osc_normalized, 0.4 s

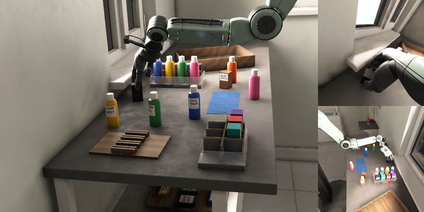R 746 -79 69, 27 7 -96, 27 -96 0, 46, tips 19 24 149, 30 89 150, 8 89 150, -13 48 80. Base. Camera 393 1310 482, 18 -92 -34, -98 -17 -6

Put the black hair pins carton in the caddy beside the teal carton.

[-0.002, -0.001, -0.001, -0.001, 0.006, 0.000, 0.37, -0.001, 0.029, 0.000, 0.000, -0.031, 0.000, 0.000, -0.032, 0.000, 0.000, 0.000, 0.000, 0.000, 0.000, 0.000]
